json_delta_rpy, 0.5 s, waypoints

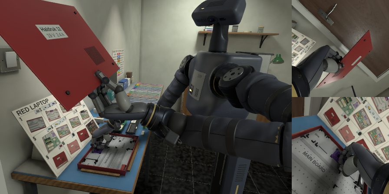R 540 -66 8, 2 0 -100, 100 -2 2, 0, tips 18 41 105, 20 50 106, 6 44 69, -10 40 61, -21 40 56. L 480 321 444, 49 -14 86, -87 3 50, 0, tips 15 -41 124, 21 -53 125, 4 -50 125, -11 -47 118, -28 -53 108. Base. Camera 416 723 522, -11 -95 -29, -99 10 4

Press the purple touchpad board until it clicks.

{"right": {"position": {"x": -2.6, "y": -0.9, "z": 22.4}, "rotation": {"roll": -0.4, "pitch": 0.8, "yaw": 0.0}, "grip": 0.06, "thumb": {"thumb_x": -0.1, "thumb_y": -9.1, "thumb_z": 1.1}, "index": {"index_x": -2.1, "index_y": 11.0, "index_z": 1.1}, "middle": {"middle_x": 0.1, "middle_y": -0.1, "middle_z": 3.2}, "ring": {"ring_x": 0.0, "ring_y": 0.4, "ring_z": 3.4}, "little": {"little_x": -0.2, "little_y": -0.7, "little_z": 3.5}}, "left": {"position": {"x": 1.5, "y": -0.8, "z": -0.5}, "rotation": {"roll": 0.0, "pitch": -0.2, "yaw": 0.5}, "thumb": {"thumb_x": -0.6, "thumb_y": -39.9, "thumb_z": -25.0}, "index": {"index_x": -1.8, "index_y": 21.7, "index_z": -11.4}, "middle": {"middle_x": 1.4, "middle_y": 11.4, "middle_z": -6.4}, "ring": {"ring_x": 0.2, "ring_y": 1.8, "ring_z": -0.8}}}
